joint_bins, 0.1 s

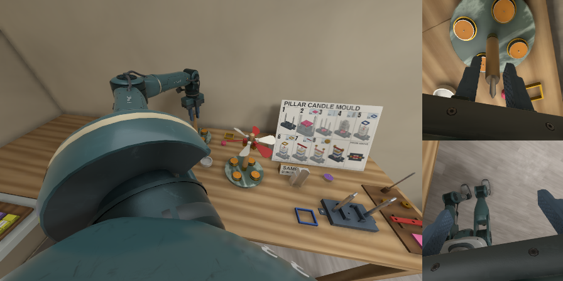R joints -18 141 39 84 -43 102 -154, 411 -301 1296, 0 0 -100, 0 -100 0, 110. L joints 84 91 -92 63 -86 83 -103, 317 697 950, 1 -1 -100, 96 27 0, 29. Torso joints 419. Base. Head 61 41. Camera 71 74 1356, 37 66 -65, 87 -49 0

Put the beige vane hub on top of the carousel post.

128 128 128 128 128 128 128 255 128 128 128 128 128 128 128 70 128 128 128 128 128 128
